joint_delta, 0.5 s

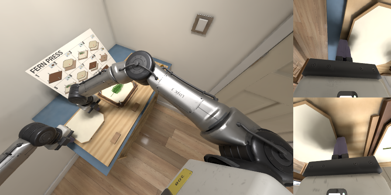R joints 94 -1 -119 64 107 -66 40, 588 48 42, 1 -1 -100, 36 -93 1, 0. L joints 83 46 -100 102 82 -77 79, 514 235 42, 0 1 -100, 37 -93 -1, 0. Torso joints 294. Base. Camera 209 -42 605, 36 -31 -88, -65 -76 0

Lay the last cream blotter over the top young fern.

R513509510513504491500501 L510491510501512489505500 B500500500
